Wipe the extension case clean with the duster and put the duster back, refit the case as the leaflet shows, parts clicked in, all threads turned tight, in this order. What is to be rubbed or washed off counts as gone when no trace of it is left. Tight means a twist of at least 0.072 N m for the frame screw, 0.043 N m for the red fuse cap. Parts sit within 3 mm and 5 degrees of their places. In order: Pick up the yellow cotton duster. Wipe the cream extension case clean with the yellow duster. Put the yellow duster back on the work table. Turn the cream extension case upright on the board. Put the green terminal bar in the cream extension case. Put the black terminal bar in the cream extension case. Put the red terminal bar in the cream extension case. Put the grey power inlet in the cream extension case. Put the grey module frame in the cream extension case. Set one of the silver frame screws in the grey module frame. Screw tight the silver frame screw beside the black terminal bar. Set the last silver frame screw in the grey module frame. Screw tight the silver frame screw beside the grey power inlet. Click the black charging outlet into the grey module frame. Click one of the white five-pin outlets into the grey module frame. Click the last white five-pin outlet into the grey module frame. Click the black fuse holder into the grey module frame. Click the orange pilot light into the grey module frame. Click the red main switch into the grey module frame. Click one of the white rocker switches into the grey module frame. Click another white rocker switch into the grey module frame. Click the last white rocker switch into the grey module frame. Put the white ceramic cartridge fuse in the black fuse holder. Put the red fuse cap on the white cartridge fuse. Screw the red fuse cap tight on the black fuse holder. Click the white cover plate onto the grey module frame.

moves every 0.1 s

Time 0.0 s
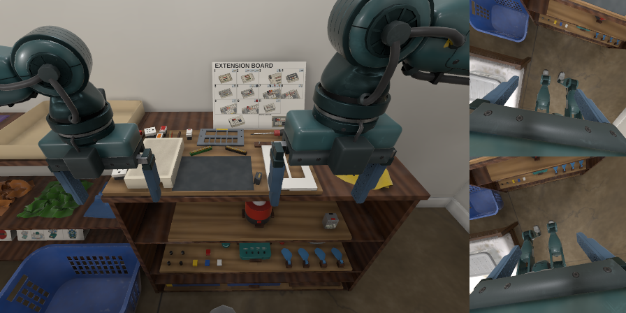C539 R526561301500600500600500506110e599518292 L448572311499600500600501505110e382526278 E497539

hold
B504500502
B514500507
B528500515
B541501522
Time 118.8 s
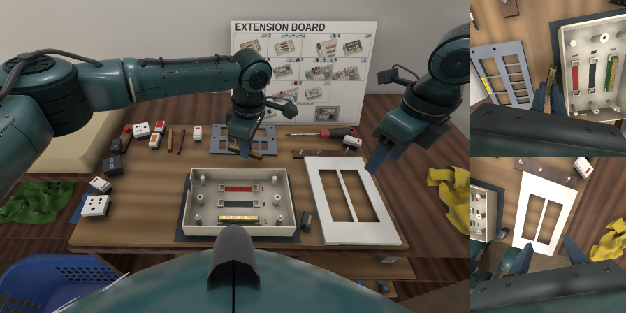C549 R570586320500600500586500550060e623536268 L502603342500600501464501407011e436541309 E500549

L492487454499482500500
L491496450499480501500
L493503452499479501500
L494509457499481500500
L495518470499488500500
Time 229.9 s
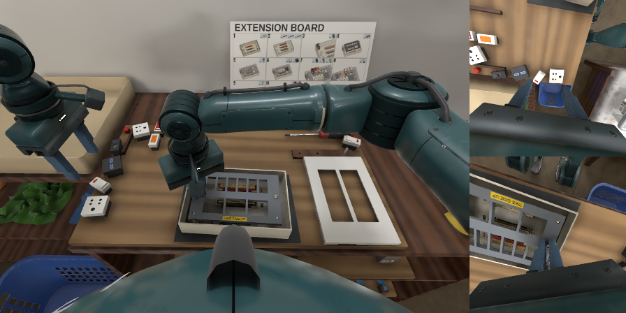C549 R477608315499600500408499461008e552546310 L421586319500600500490500400058e369533265 E500549

R501502501499560500500
R501502501500560500500e502505499
R502502500499559500500
R502502500499559500500
R501502500499559500500e500506499
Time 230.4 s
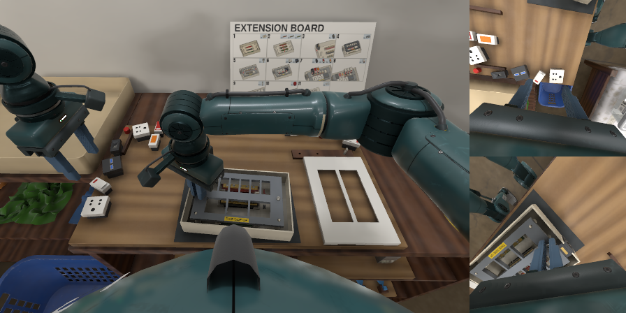C549 R477608316499600500420499560008e552550309 L421586319500600500490500400058e369533265 E500549

R500502500499559500500
R501503499499560500500
R501503499499560500500
R501503499499559500500e499506499
R501503499498559500500
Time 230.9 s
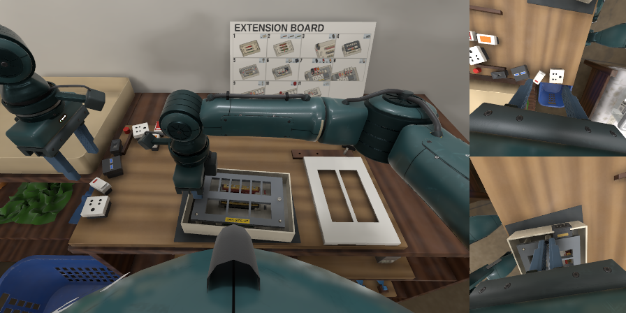C549 R477608316499600501513499599008e552553308 L421586319500600500490500400058e369533265 E500549

R501503498498557500500
R501503498498550500500
R500503498499539500500
R500503497499523500500
hold
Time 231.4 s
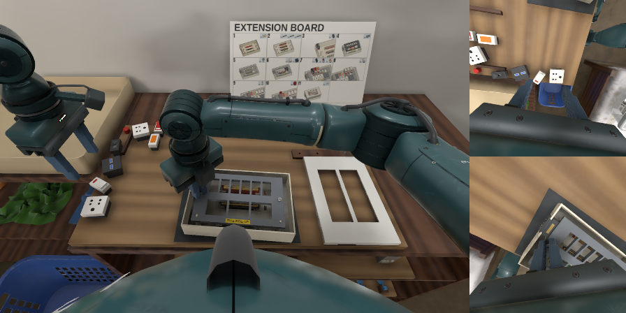C549 R477608316499600501572500570008e552556308 L421586319500600500490500400058e369533265 E500549

hold
hold
R499503498499509500500
R499503498499518500500
R499503498499522500500e500503499
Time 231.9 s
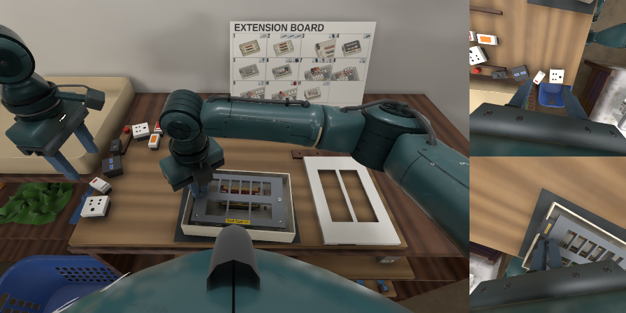C549 R477608316500600501582500557008e552557307 L421586319500600500490500400058e369533265 E500549

R499503498499521501500
R499503498499517501500
R499503498499512501500
R498503498499509501500
R498502498499507501500
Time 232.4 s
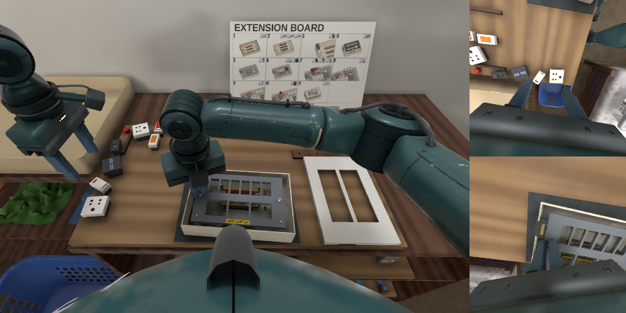C549 R477608316500600501594500535008e552557307 L421586319500600500490500400058e369533265 E500549

R498502498499507501500
R498502498499508501500
R498502498499508501500
R498502498499507501500
R498502498500507501500
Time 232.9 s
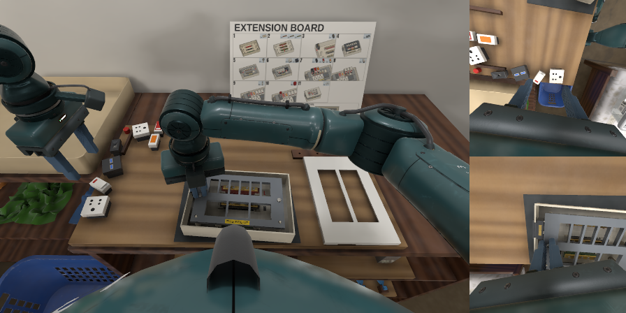C549 R477608316500600500597500523008e552558307 L421586319500600500490500400058e369533265 E500549

R500500500500499500500
hold
hold
hold
hold
R500500500500507500500
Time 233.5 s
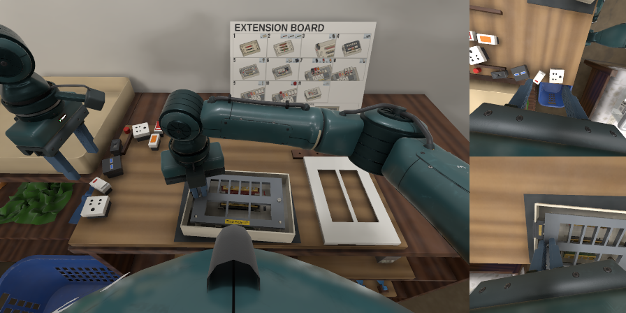C549 R477608316500600500597500525008e552558307 L421586319500600500490500400058e369533265 E500549

R500500500500514500500
R500500500500518500500
R500500500500517500500
R499500500500511500500
hold
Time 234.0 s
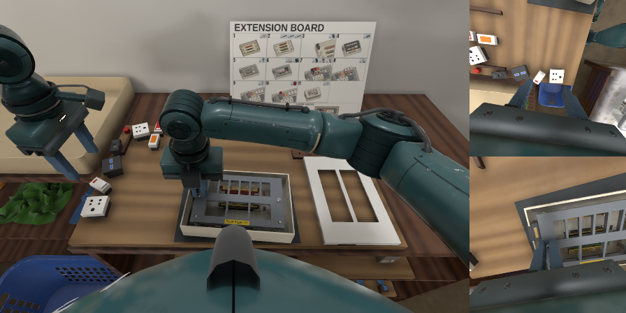C549 R477608316500600500600500500008e551560306 L421586319500600500490500400058e369533265 E500549

hold
hold
R500500500500508500500
R500500500500516500500
R500500500500521500500
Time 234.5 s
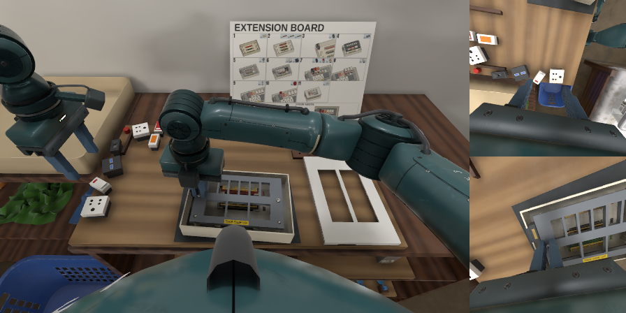C549 R477608316500600500599500485008e551560306 L421586319500600500490500400058e369533265 E500549

R500500500500520500500
R500500500500515500500
R499500500500510500500
R499500500500508500500e500498501
R500500500500507500500
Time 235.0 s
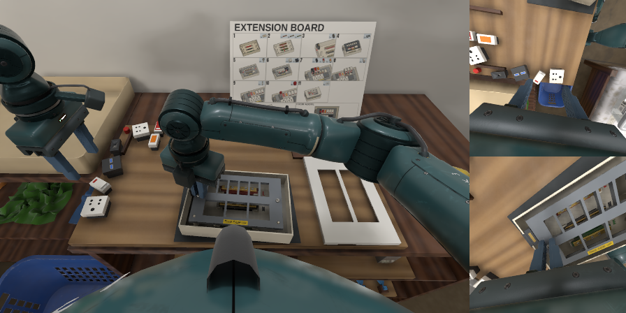C549 R477608316500600500593500463008e551561306 L421586319500600500490500400058e369533265 E500549

R500500500500507500500
R500500500500508500500
R500500500500512500500
R500500500500516500500
R500500500500515500500
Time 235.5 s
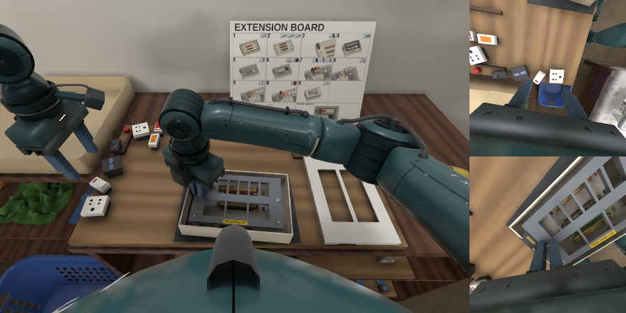C549 R477608316500600500583500445008e551562306 L421586319500600500490500400058e369533265 E500549

R500500500500510500500
R500500500500507500500
R500500500500499500500
hold
hold
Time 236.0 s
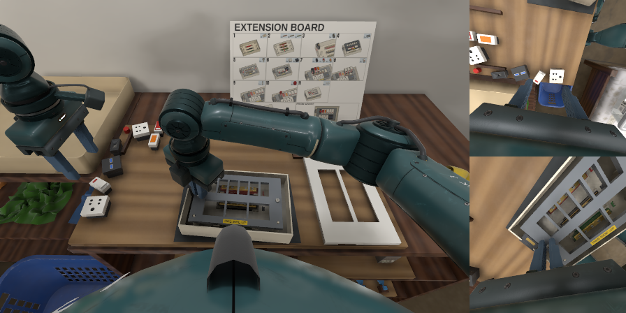C549 R477608316500600500581500441008e551563305 L421586319500600500490500400058e369533265 E500549

hold
hold
R500500500500507500500
R500500500500514500500
R500500500500518500500
R500500500500517500500
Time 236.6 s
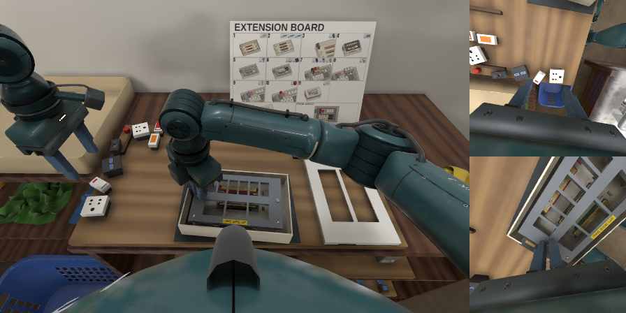C549 R477608316500600500569500427008e551564305 L421586319500600500490500400058e369533265 E500549

R500500500500511500500
R500500500500505500500
hold
hold
R500500500500507500500
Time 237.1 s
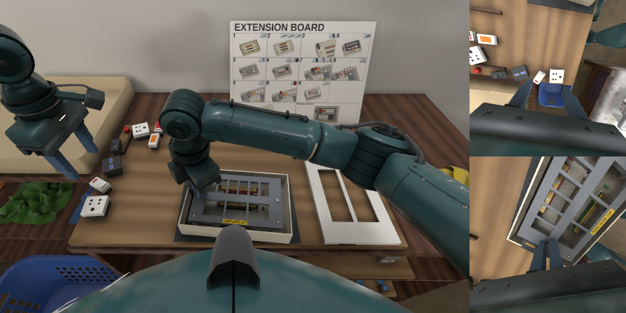C549 R477608316500600500563500422008e551565305 L421586319500600500490500400058e369533265 E500549

R500500500500514500500
R499500500500518500500
R499500500500517500500
R500500500500511500500
R500500501500505500500
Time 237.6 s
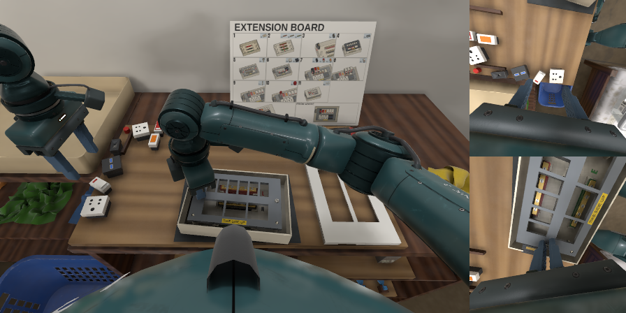C549 R477608316500600500542500409008e550567304 L421586319500600500490500400058e369533265 E500549

hold
hold
hold
R500501500500503500500
R500501500500506500500e501498501
R500502500500509500500
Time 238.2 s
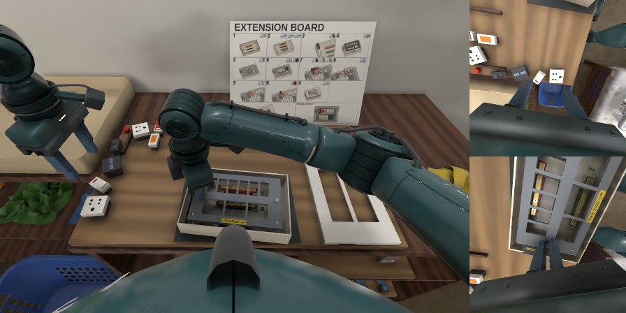C549 R477608316500600500536500407008e550567304 L421586319500600500490500400058e369533265 E500549

R500502500500511500500
R501502500500513500500
R501502500500512500500
R500502500500508500500
hold
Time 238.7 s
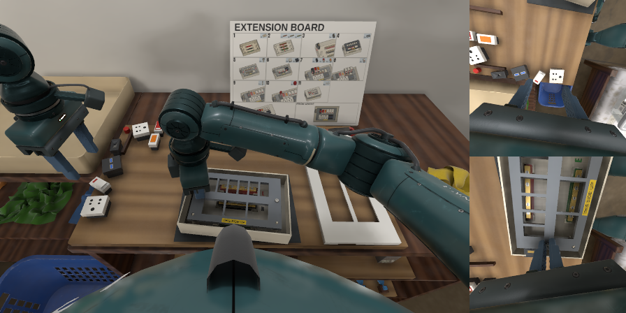C549 R477608316500600500520500402008e550568303 L421586319500600500490500400058e369533265 E500549

hold
R500500500
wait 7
R500500500500500500510
R500500500500500500507
hold
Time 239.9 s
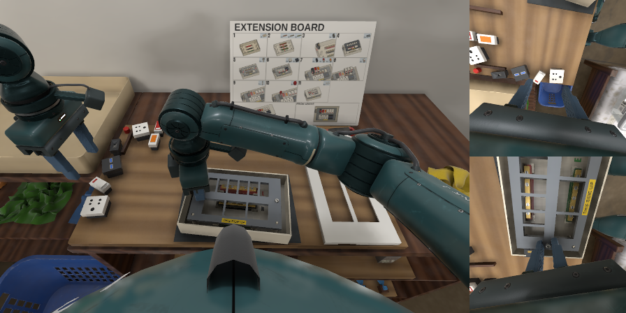C549 R477607316500600500520500402016e550568303 L421586319500600500490500400058e369533265 E500549

R500500500500491500500
R500500500500477500500
R500494501500476500500
R500486501500487500500
R500475500
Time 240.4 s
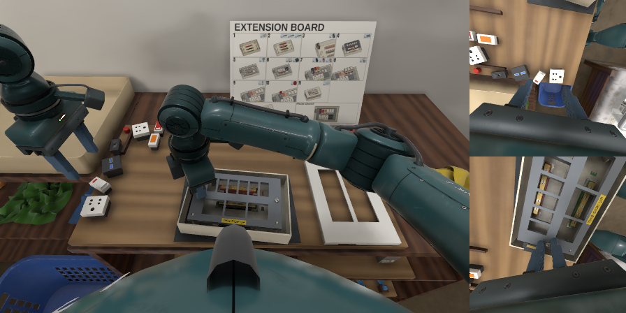C549 R477605316500600500544500410015e550565304 L421586319500600500490500400058e369533265 E500549

R500468500e499475509
R500468500e501467511
R500475500e502469509
R500486500e501480505
R500494500
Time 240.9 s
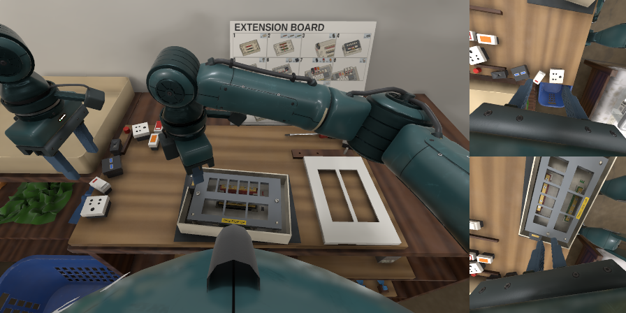C549 R477592316500600501544500410015e550552308 L421586319500600500490500400058e369533265 E500549

hold
hold
hold
B500500494
B500500480
B500500461
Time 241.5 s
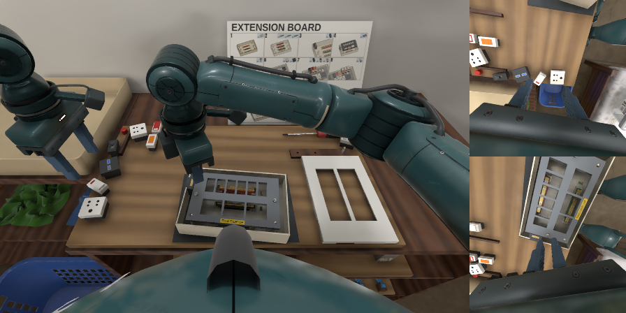C549 R477591316500600500544500410015e551552309 L421586319500600500491500400058e370533265 E500549

B500500446
B500500439
B500500440
R500500500 B500500449
B500500465
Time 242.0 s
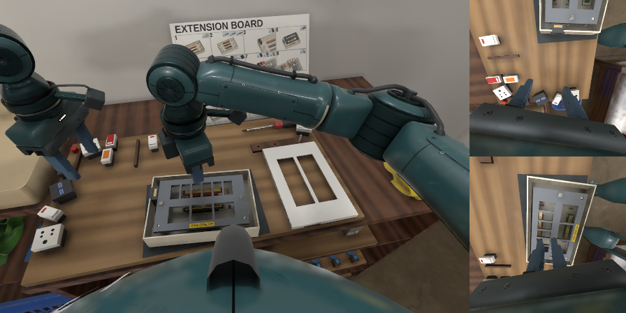C549 R477591316500600500544500410015e551552308 L421586319500600500490500400058e369533265 E500549

B500500485
hold
hold
hold
hold
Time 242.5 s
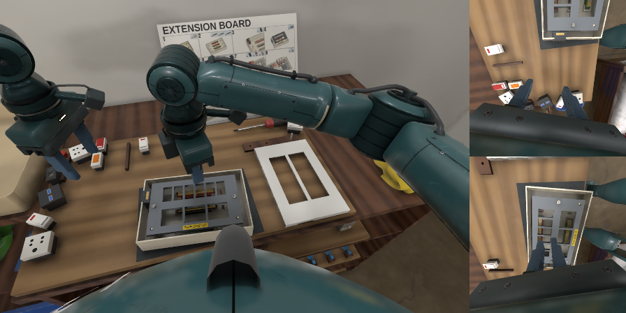C549 R477591316500600500544500410015e551552309 L421586319500600500490500400058e369533265 E500549

R509499500500497500540 L492505500500506500500
R519499501500493500540 L483511499500512500500
R531499502500488500540e534490501 L472518498500520500500
R540498502500485500500e541485500 L465523498500526500500
R549497502500482500500 L460526499500530500500
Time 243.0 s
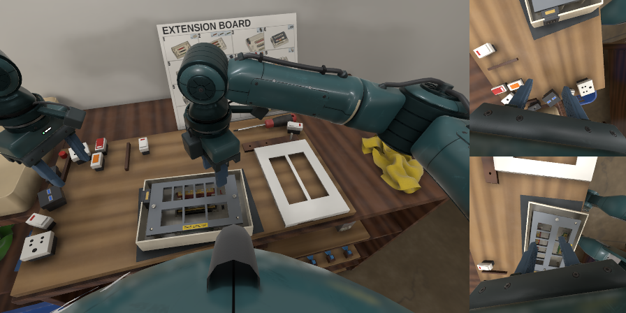C549 R489591317500600501557501418047e563549309 L411593319500600500465500406058e367535258 E500549

R553497502499480500500 L459527499500530500500
R555497503499480499500 L460526499500530500500
R554497503500480499500 L463524498500528500500
R554497502500480499500 L471518498501521500500
R555497502500480500500 L481512499501514500500
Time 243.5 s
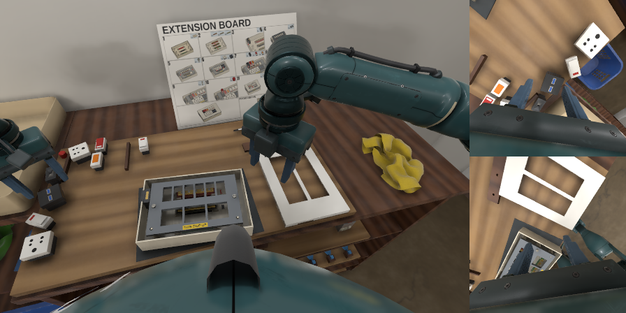C549 R517589318500600501583501444060e589548301 L391605318500600500425500434058e364538249 E500549

R555497503500480500500 L491506500500508500500
R554497503499479499500e543491470
R554497502499479499500
R554497502500480499500
R554497502500480499500
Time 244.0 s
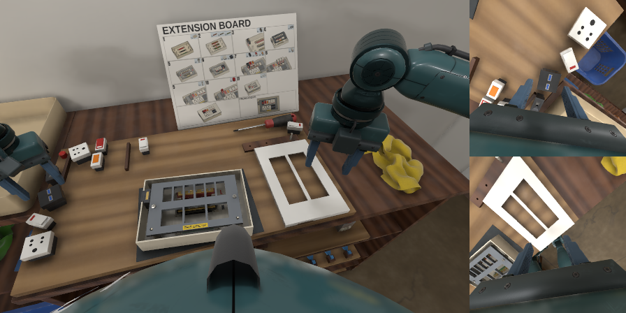C549 R545588319499600500597501477060e611545285 L389607318500600500420500439058e364538249 E500549

R553497503500480499500
R549497502499481499500
R543498502499484500500
R532498502500488500500
R521499501500492499500
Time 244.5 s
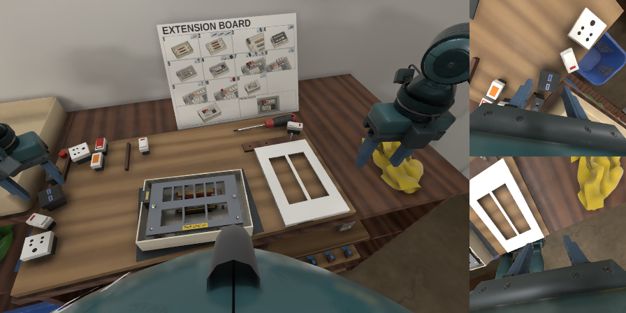C549 R568586320499600500600501507060e622542269 L389607318500600500421500439058e364538249 E500549

R511499500500496499500
hold
R500500500
hold
hold
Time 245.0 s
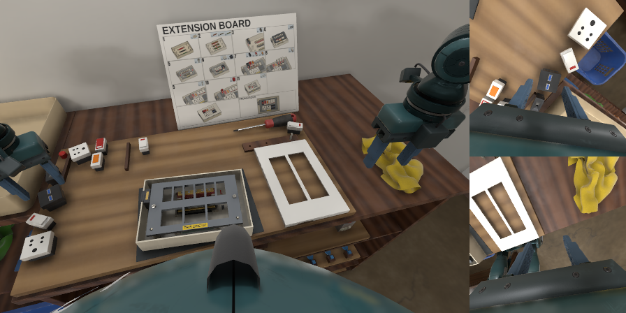C549 R571586320500600500599500511060e623542267 L389607318500600500421500439058e364538249 E500549

hold
L500505499
L499511499501500500500
L499514499
L499514498
L500512499
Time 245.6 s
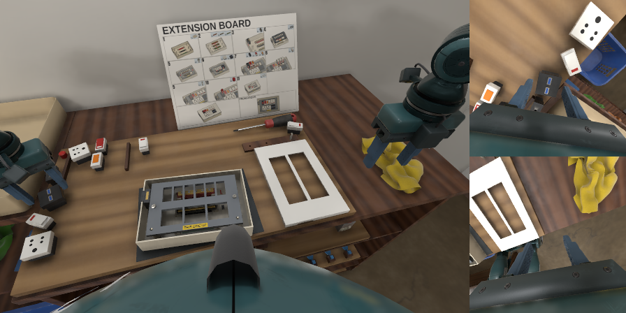C549 R571586320500600500599500510060e623542267 L389612317500600500420500439058e364539249 E500549

L500510500
L500506501
L500502500
hold
L500499500500500500460
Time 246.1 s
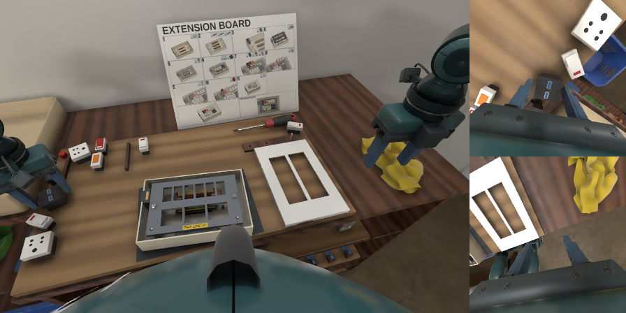C549 R571586320500600500599500510060e623542267 L389615317500600500420500439058e364539249 E500549

L500500500500500500460
L500500500500500500460
L500500500500500500460
L500500500500500500490
L500500500500500500490
L500500500500500500490
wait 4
